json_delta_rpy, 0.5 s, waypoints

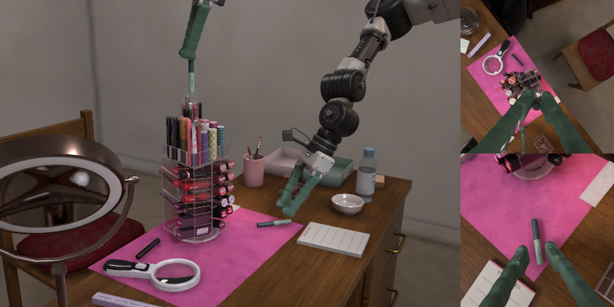R 530 55 50, 35 35 -87, 70 -71 0, 26. L 727 183 426, 22 19 -96, 67 -74 1, 10. Camera 104 1110 580, 46 -83 -33, -87 -49 1

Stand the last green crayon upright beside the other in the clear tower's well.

{"right": {"position": {"x": 4.7, "y": 4.9, "z": -22.2}, "rotation": {"roll": 0.0, "pitch": -0.1, "yaw": 0.0}}, "left": {"position": {"x": 20.5, "y": 21.0, "z": -11.4}, "rotation": {"roll": 0.6, "pitch": 2.2, "yaw": 2.8}, "grip": 0.00}}
